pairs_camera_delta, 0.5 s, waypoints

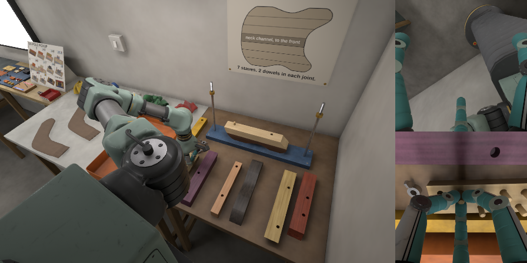R -34 123 945, 11 70 70, -84 44 -31, 5, tips 0 -10 145, 9 5 146, -9 5 146. L -542 171 277, 11 71 70, 59 -61 52, 142, tips 0 82 147, 71 -41 147, -71 -41 147. Base. Camera 787, -11 -71 -70

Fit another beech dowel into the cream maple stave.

R: position x=+27 y=-42 z=-32 rotation rx=+0.7 ry=+4.4 rz=+4.2 grip=-5 thumb thumb_x=+0 thumb_y=+11 thumb_z=-5 index index_x=-15 index_y=-8 index_z=-9 middle middle_x=+15 middle_y=-8 middle_z=-9 | L: position x=-1 y=+0 z=+0 rotation rx=+0.1 ry=+0.0 rz=+0.0 | base forward=+0 left=+0 turn_left=+0.0
